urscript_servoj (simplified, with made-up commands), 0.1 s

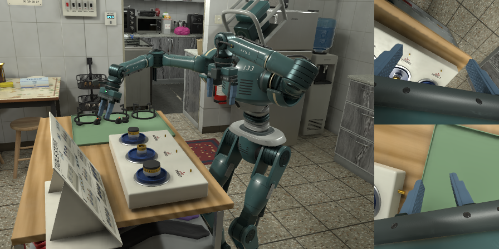R joints 95 62 -99 85 -93 63 16, 577 -381 125, 39 6 -92, 15 -99 0, 45. L joints 113 39 -80 118 118 -102 84, 332 118 297, 0 0 -100, 0 100 0, 110. Torso joints 417. Base. Camera 1191 970 632, -60 -72 -35, -78 62 4
right: servoj([1.6510, 1.0772, -1.7304, 1.4841, -1.6301, 1.0977, 0.2763])
right: rq_move(151)
left: servoj([1.9690, 0.6728, -1.3993, 2.0576, 2.0527, -1.7774, 1.4638])
left: rq_move(0)
set_torso([0.417])
set_base([0.000, 0.000, 0.0000])

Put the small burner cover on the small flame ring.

right: servoj([1.6420, 1.1267, -1.7646, 1.4488, -1.7750, 1.0167, 0.5422])
left: servoj([1.9708, 0.6726, -1.3985, 2.0548, 2.0547, -1.7798, 1.4626])
set_torso([0.415])
